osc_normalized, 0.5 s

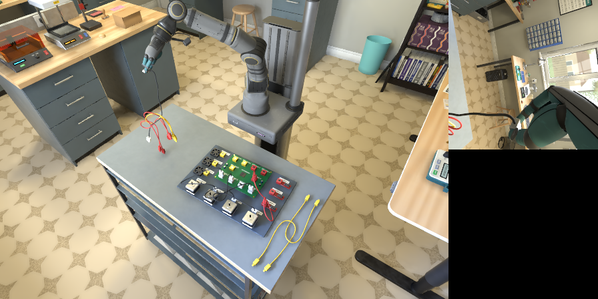R 513 -169 1262, 25 -44 -86, 94 32 11, 6, tips 12 26 105, 13 50 105, 5 38 53. Base. Camera 1007 602 1758, -51 -45 -73, -62 78 -5

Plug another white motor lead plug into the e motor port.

[-0.153, 0.076, -0.008, -0.006, 0.077, 0.215, 1.00, 0.001, 0.006, 0.001, 0.000, 0.000, 0.000, 0.000, 0.000, 0.000, 0.000, 0.000, 0.000]
